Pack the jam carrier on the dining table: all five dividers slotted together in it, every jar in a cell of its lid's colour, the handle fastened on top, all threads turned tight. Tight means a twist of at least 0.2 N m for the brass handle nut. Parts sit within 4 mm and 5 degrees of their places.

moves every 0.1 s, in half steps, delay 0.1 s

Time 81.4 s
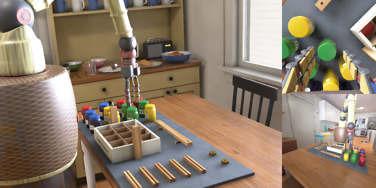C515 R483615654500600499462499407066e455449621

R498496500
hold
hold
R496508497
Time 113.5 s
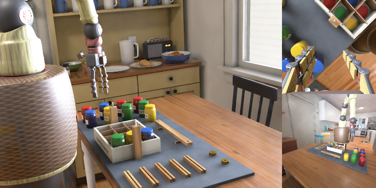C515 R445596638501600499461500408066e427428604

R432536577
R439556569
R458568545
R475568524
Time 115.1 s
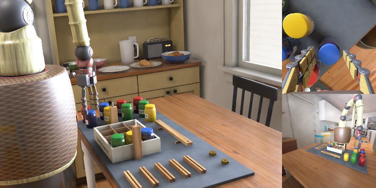C515 R430623656500600500461500408066e420452627

hold
hold
R499498496500500500480
hold
R498498498
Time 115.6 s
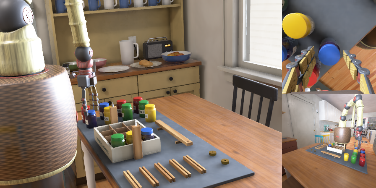C515 R430623656500600500461500408066e420453628

hold
hold
hold
hold
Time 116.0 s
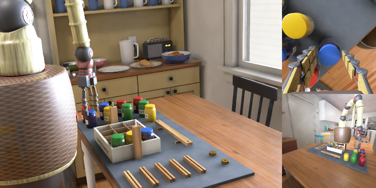C515 R430623656500600500461500408056e420453628

hold
hold
R498496498500500500496
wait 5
R498486498
R498470498
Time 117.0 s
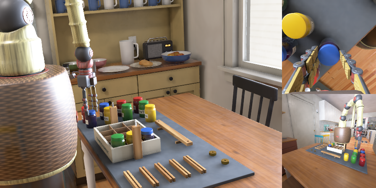C515 R430623656500600500461500408048e420453628

R498450500
R498434500
R498428498
R500432498
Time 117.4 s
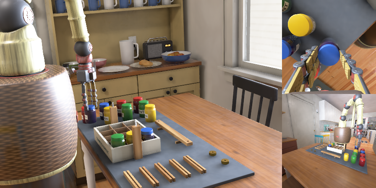C515 R430615656500600500461500408048e419446624

R500448498
R500464500500500500500
R498482500
R498490500
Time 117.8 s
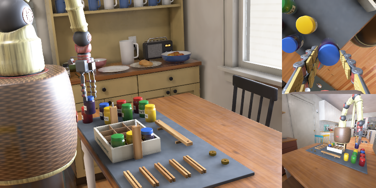C515 R430605656500600500461500408048e417438619

hold
hold
R505496481
R513496462
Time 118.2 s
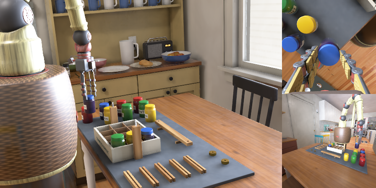C515 R430604656500600500461500408048e417437618

R524496435
R533494414
R540494401
R542494398
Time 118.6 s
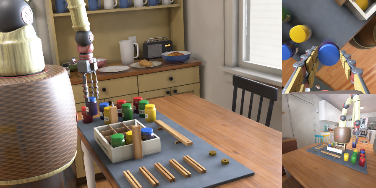C515 R435604645500600500461500408048e422435613

R540496397
R540496397
R540496397
R540496397
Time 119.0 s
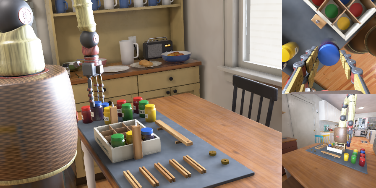C515 R444604624500600501461500408048e431433603

R541496395
R543496396
R542496398
R542496400
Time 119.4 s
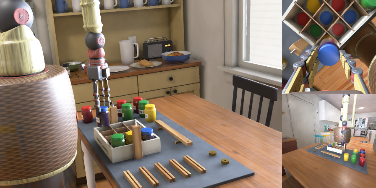C515 R453604603500600500461500408048e441431592

R539494407
R535494417
R527498436
R520502455
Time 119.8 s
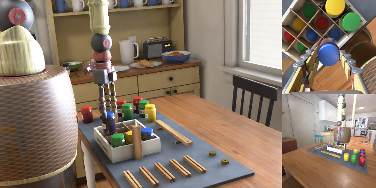C515 R461604583500600500461500408048e452431578

R510506477
R505508493
R500506498
hold
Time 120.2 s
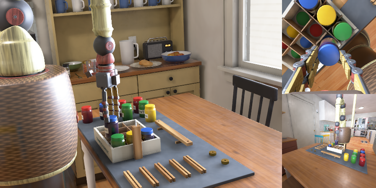C515 R464606577500600500461500408048e452433572

hold
hold
R498502500
R498508502498500498500
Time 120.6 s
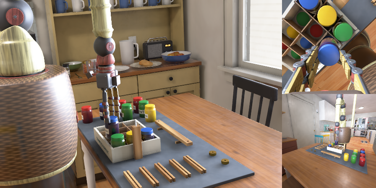C515 R464607577500600500461500408048e452434572

R498516502e476526498
R496520497
R497530495
R500534498
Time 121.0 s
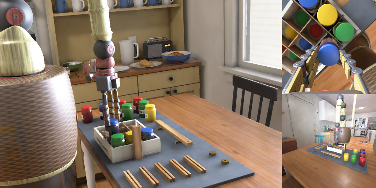C515 R464610578501600499461499408048e448438572

R498536498
R498532498
R496522497
R496514497500500498510
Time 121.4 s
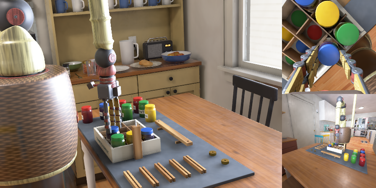C515 R464619578501600499461499408048e449446572

R498506498
hold
hold
hold
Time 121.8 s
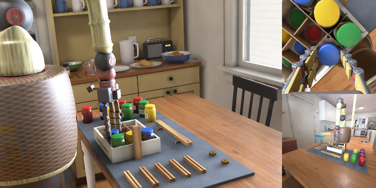C515 R464621578501600499461499408055e447449571

hold
hold
hold
R498478498
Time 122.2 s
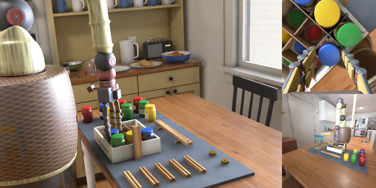C515 R464621578501600499461499408059e447449571

R498454502500500500507
R494424513
R485410528
R474416556
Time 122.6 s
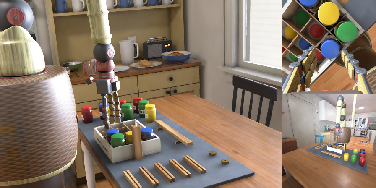C515 R463610580502600499461500408058e446441572

R462438581
R452466599
R451484607502500502500
R450494609
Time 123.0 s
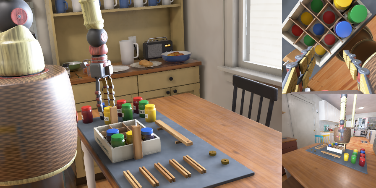C515 R456599597502600498461499408066e435429579

R450498609
R450500609
R448498609
R448498609
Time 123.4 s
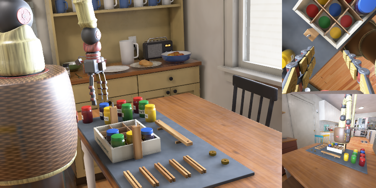C515 R446599620502600498461499408066e427430593

R448498609
R450498609
R450498611
R450500609
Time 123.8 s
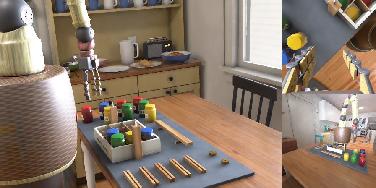C515 R436599643502600498461499408066e419433604

R450504609
R453518605504500503500
R454534598
R465552571
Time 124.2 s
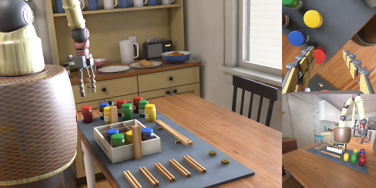C515 R427602665501600499461499408066e413439615

R478560545
R489550518
R495530505
R498512500
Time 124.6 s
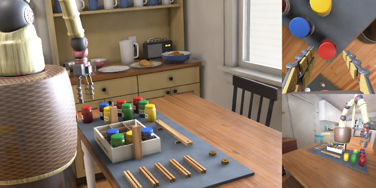C515 R423613674501600499461499408066e411450625

hold
hold
hold
R496506501
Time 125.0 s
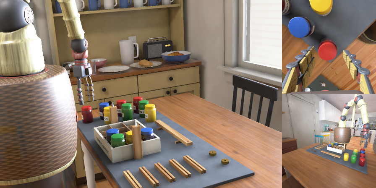C515 R423615674500600500461500408066e411452626

R495518503
R495528503
R497532504
R498526502
